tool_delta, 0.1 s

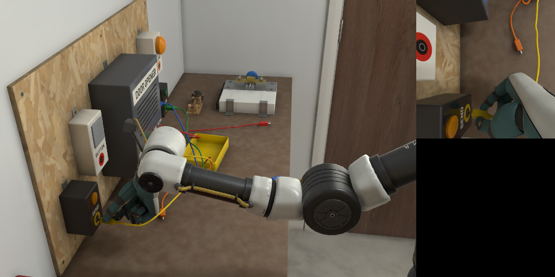R -219 601 737, -76 58 -29, 28 70 65, 2, tips 15 35 124, 16 59 125, 6 45 64, -10 42 57, -21 42 52. Base. Camera 700, -1 49 87, 100 2 0

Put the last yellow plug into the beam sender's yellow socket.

R502499502500500500498t501506499i501493498m500500500r500500500l500500500 B500500500
